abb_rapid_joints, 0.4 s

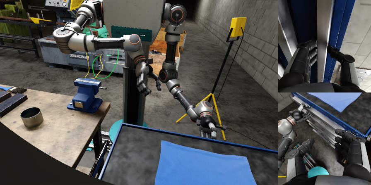R joints 70 3 -90 106 -153 69 -27, 453 199 1069, 53 55 -65, 72 -70 0, 57, tips 0 -38 145, 23 37 147, 0 37 147, -23 37 147. L joints 4 -1 42 71 -82 41 -110, 590 500 921, 100 2 -8, 8 0 100, 1, tips 0 13 142, 23 -6 144, 0 -6 144, -23 -6 144. Torso joints 857. Camera 1104 234 1453, -84 -13 -53, -20 98 7
T_ROB_R: MoveAbsJ [69.9,3.2,-89.9,106.4,-152.5,68.5,-26.5], vmax, fine, tool0;
T_ROB_R: g_MoveTo 57.3;
T_ROB_R: Set_thumb [0.0,-38.5,145.1];
T_ROB_R: Set_index [23.0,36.7,146.8];
T_ROB_R: Set_middle [0.0,36.6,146.7];
T_ROB_R: Set_ring [-23.0,36.9,146.8];
T_ROB_L: MoveAbsJ [4.3,-1.3,42.1,70.9,-81.6,40.6,-110.1], vmax, fine, tool0;
T_ROB_L: g_MoveTo 1.5;
T_ROB_L: Set_thumb [0.0,13.0,142.2];
T_ROB_L: Set_index [23.0,-6.2,144.1];
T_ROB_L: Set_middle [0.0,-6.1,144.1];
T_ROB_L: Set_ring [-23.0,-6.1,144.1];
Set_torso [857.4];

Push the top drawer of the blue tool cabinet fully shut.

T_ROB_R: MoveAbsJ [69.9,3.2,-89.9,106.2,-152.4,68.3,-26.7], vmax, fine, tool0;
T_ROB_R: g_MoveTo 58.1;
T_ROB_R: Set_thumb [0.0,-39.5,145.1];
T_ROB_R: Set_index [23.0,37.0,146.8];
T_ROB_R: Set_middle [0.0,36.9,146.7];
T_ROB_R: Set_ring [-23.0,37.1,146.8];
T_ROB_L: MoveAbsJ [4.5,-0.7,41.5,70.4,-82.9,39.7,-108.8], vmax, fine, tool0;
T_ROB_L: g_MoveTo 3.5;
T_ROB_L: Set_thumb [0.0,14.8,142.3];
T_ROB_L: Set_index [23.0,-7.8,144.3];
T_ROB_L: Set_middle [0.0,-7.8,144.2];
T_ROB_L: Set_ring [-23.0,-7.7,144.2];
